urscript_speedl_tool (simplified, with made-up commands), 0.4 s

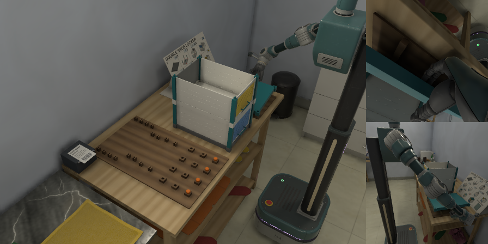R 409 1158 1795, -56 -8 -82, -4 100 -7, 64, tips 15 -12 123, 24 67 126, 6 66 126, -9 38 59, -21 37 55. Base. Camera 2010, 0 64 77, 100 0 0

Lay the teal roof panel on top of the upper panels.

speedl(in_tool([-0.001, -0.004, 0.000, 0.11, 0.00, 0.00]), a=5)
rq_move(91)
set_thumb([0.000, 0.000, 0.000])
set_index([0.000, 0.000, 0.000])
set_middle([0.000, 0.000, 0.000])
set_ring([0.000, 0.000, 0.000])
set_little([0.000, 0.000, 0.000])
set_base([0.000, 0.000, 0.000])
